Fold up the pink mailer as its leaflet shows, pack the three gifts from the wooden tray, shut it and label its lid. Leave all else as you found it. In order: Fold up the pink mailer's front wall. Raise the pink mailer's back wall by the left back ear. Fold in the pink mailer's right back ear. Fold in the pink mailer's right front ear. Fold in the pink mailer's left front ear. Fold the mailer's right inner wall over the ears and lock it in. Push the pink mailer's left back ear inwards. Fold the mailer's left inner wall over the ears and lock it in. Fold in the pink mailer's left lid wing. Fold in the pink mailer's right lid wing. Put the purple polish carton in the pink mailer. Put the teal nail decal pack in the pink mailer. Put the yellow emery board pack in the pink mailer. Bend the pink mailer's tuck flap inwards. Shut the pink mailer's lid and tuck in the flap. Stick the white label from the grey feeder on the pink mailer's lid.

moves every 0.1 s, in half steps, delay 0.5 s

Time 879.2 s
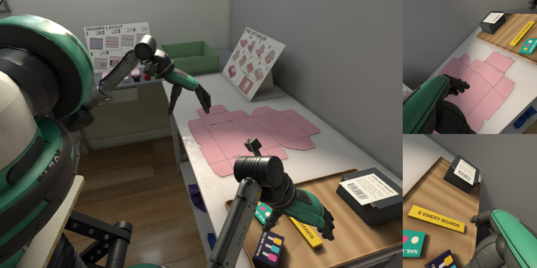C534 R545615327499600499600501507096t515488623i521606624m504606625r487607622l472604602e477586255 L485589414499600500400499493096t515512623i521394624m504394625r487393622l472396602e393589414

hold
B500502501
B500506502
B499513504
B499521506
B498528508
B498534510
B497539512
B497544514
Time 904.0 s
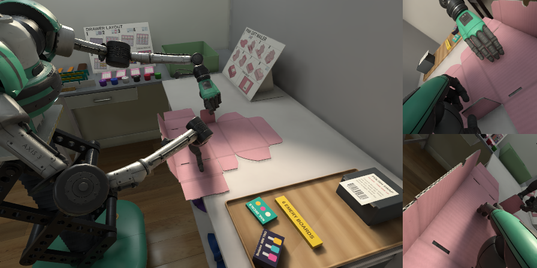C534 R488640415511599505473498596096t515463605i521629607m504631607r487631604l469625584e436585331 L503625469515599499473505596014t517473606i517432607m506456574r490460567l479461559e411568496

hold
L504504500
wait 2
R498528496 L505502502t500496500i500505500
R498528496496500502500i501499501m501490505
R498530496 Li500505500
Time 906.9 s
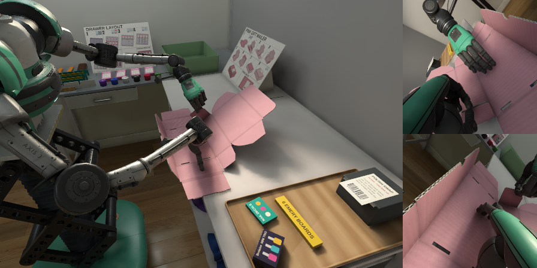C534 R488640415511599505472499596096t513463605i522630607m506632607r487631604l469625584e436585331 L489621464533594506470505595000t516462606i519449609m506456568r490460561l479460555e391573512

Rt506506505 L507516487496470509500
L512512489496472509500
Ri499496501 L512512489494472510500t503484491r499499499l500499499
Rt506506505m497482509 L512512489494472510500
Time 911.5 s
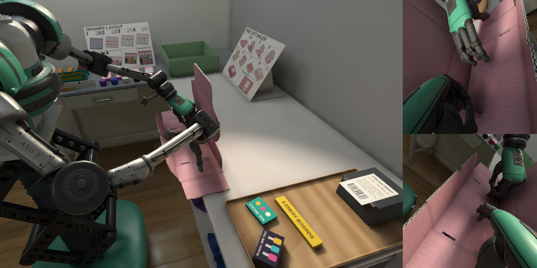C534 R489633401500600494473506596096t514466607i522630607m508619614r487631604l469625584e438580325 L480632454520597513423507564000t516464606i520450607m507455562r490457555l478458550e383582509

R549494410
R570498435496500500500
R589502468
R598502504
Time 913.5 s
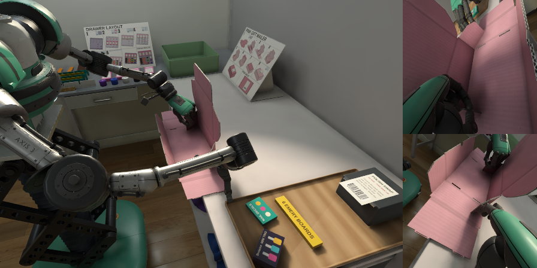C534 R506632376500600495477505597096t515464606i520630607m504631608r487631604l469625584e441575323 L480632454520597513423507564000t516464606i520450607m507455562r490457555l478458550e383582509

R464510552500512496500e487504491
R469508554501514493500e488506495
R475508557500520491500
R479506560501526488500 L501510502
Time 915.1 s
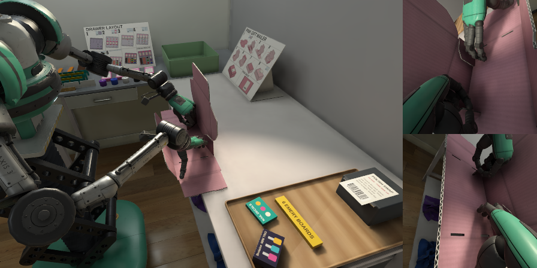C534 R483637403512599492526504597096t515464606i521630607m504630608r487631605l470624584e426586316 L480632455520597513423507563000t516464605i520450607m507455561r490457555l478458550e383582509

R510504502
hold
Rl500500499
hold
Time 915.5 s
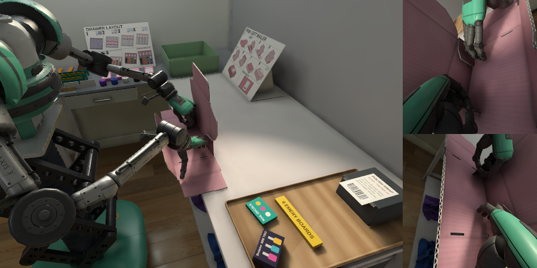C534 R484637403512599492525504597096t515464606i521630607m504630608r487631605l469625583e426586316 L480632455520597513423507563000t516464605i520450607m507455561r490457555l478458550e383582509

hold
R497500495504488500500l500501500 L495534503
R492498484507472501500 L495524503
R494496465505464506500l500500501 L495514503
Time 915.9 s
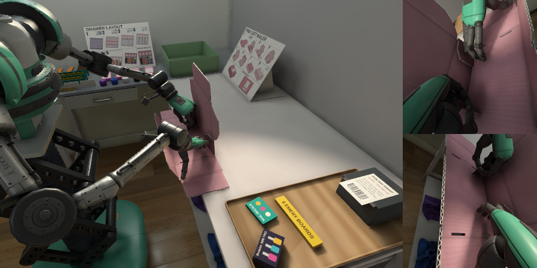C534 R484638403512599493525504597096t515464606i521630607m504630608r487631605l469626582e426586316 L481632455520597513423507563000t516464605i520450607m507455561r490457555l478458550e383582509

R500496451503466510500 L496506502
R508494445502472513500l500499501 L496504502
R515494445500478513500l500499501
R519494445498482514500
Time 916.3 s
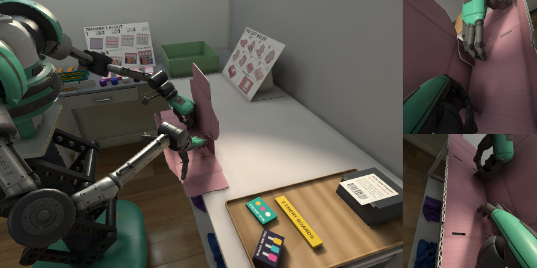C534 R484637402513599495520502598096t515464606i521630607m504630608r487631605l469626581e426586315 L481632455519597513423507564000t516464605i520450607m507455561r490457555l478458550e383582509

R518494451498484514500 L501508502
R511490468500490509500 L501516502
R503484487 L501526502
R499478498 L499538503
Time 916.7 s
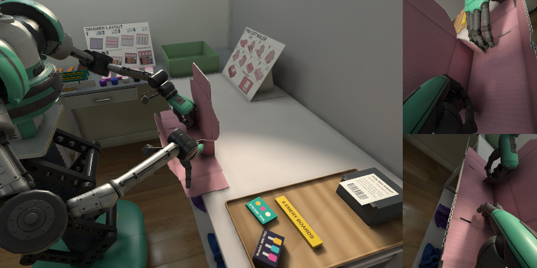C534 R484636393507600500498500600096t515464606i521630607m504630608r487631605l469625583e426581310 L480631455518598513423506564000t516464606i520450608m507455562r490457556l478458550e383582509

R504476500 L499546503
R531470495498508501500 L498548505
R554464491500516500500
R533458490503526501500
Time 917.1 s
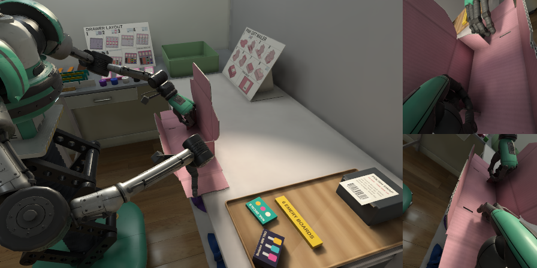C534 R486635385500600500488500599096t515464606i521630607m504630608r487631605l469625583e428578310 L480631454518597513423506564000t516464606i520450608m507455562r490457556l478458550e382582509

R487460493507532501500
R455462491509536500500
R444464490511538499500
R431474479509536500500e435428416
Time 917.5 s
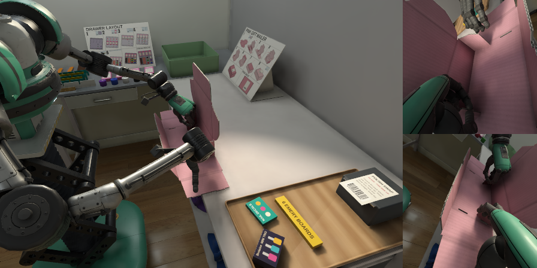C534 R489629384500600499492501600096t515464606i521630607m504630608r487631605l469625583e429577309 L480632454520597513423508564000t516464605i520450607m506455561r490457555l478458550e383582509

R419484469507532501500e438388413
R411492462506528499500e448348423
R410496465506522499500e470312450
R406504465504512500500e488302481
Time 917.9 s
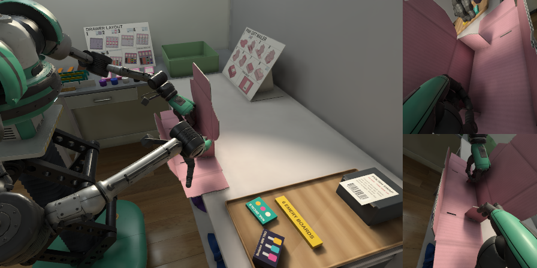C534 R486620382501600504514496599096t515464606i521630607m504630608r487631605l469625583e425573302 L481632454520597513423507564000t516464605i520450607m506454561r490457555l478458550e383582509

R409514458504506500500e492336506
R426530466504502500500e491412509
R451544478506500499500e485490497
R475560495
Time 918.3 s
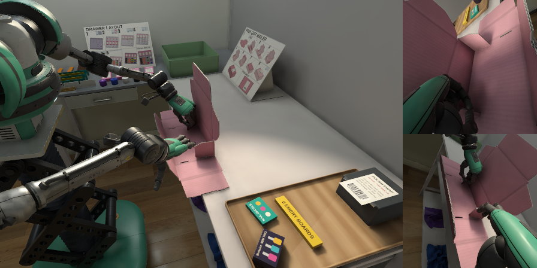C534 R466616375505599509537489592096t515464606i521630607m504630607r487631605l469625583e412542283 L481632454520597513423507564000t516464605i520450607m506454561r490456555l478458550e383582509

R492570506504500500500
R500576513504500500500
R502576513505500497500
R505568511
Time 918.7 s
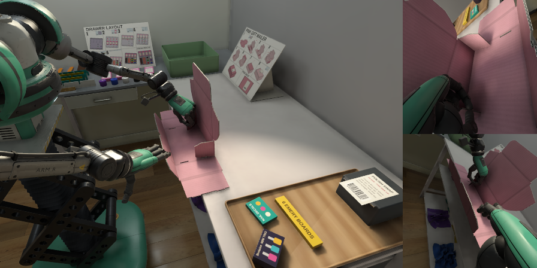C534 R451620368506599512539486591096t515464606i521630607m504630607r487631605l469625583e411521284 L480632454520597513423507564000t516464605i520450607m506454561r490456555l478458550e383582509

R511558508504500498500
R518534504
R522510500
R528492497e510492502 Le495508494
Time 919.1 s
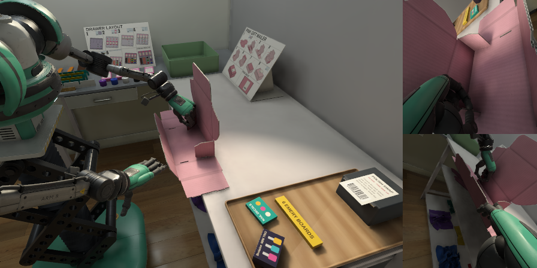C534 R448635369507598517539482590096t515464606i521630607m504630607r487631605l469625583e410537282 L481632454520597513423507564000t516464605i520450607m506454561r490456555l478458550e383582509

R528490497498498501500e513490503
R528488497e507490501
R524490499501496502500e508494503
R534486501499494503500e513496503
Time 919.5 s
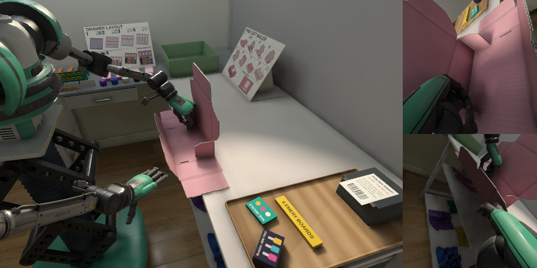C534 R450643370508598519539480590096t515464606i521630607m504630607r487631605l469625583e411545283 L481632454520597513423507564000t516464605i520450607m506454561r490456555l478458550e383582509

R554476509497488504500e517504507
R572466518495482503500e527512513 Le499504498
R575466525490478503500
R570468532486472503500
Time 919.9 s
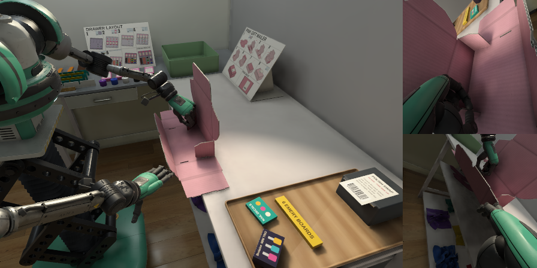C534 R454640370508598518539481590096t515464606i521630607m504630607r487631605l469625583e412544283 L481632454520597513423507564000t516464605i520450607m506454561r490456555l478458550e383582509

R563474535484468504500
R554478535484466504500m500501500
R546486533486464503500
R540492534487462500500m499502500
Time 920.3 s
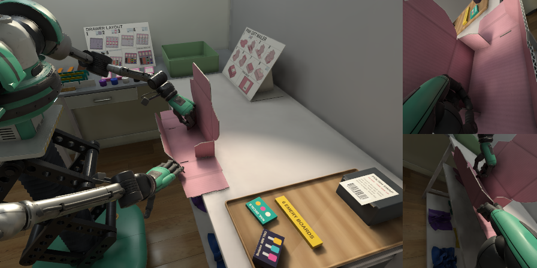C534 R464636371505599516530483594096t515464606i521630607m504630607r488630605l469625583e415545285 L481632454520597513423507564000t516464605i520450607m506454561r490456555l478458550e383582509

R536496536489462501500
R531500538491462500500
R525504541496462500500
R519508546498460501500e543516554
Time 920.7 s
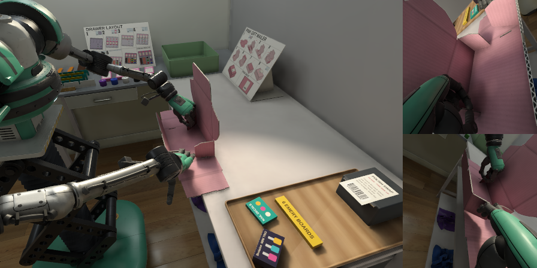C534 R475630377501600506508494599096t515464606i521630607m505629608r488631605l469625583e425550291 L481632454520597513423507564000t516464605i520450607m506454561r490456555l478458550e383581509

R509512549500460500500m500499500
R496514549500462500500i501502499
R479518547498468501500
R479516533498478501500
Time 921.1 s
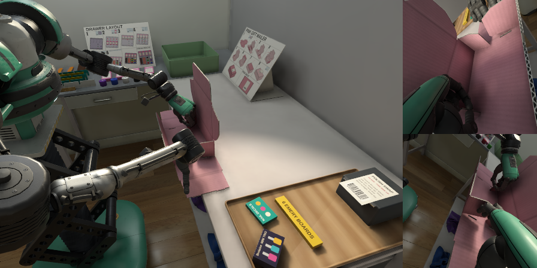C534 R481629384500600499481501598096t515464606i521629607m504631608r488631605l469625583e435555301 L481632454520597513423507564000t516464605i520450607m506454561r490456555l478458550e383581509

R488510517500488500500
Ri501501499
R504504503
hold
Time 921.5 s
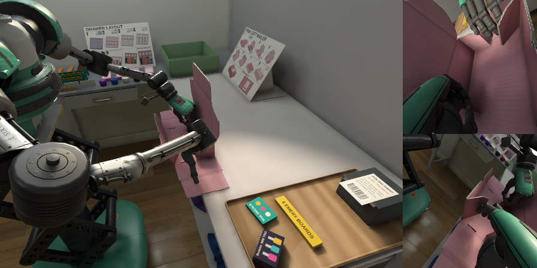C534 R481631393500600500456500590096t515464606i521629607m504630608r488631605l469625583e443559312 L481632454520597513423507564000t516464605i520450607m506454561r490456555l478458550e383581509

hold
hold
R504502503
hold
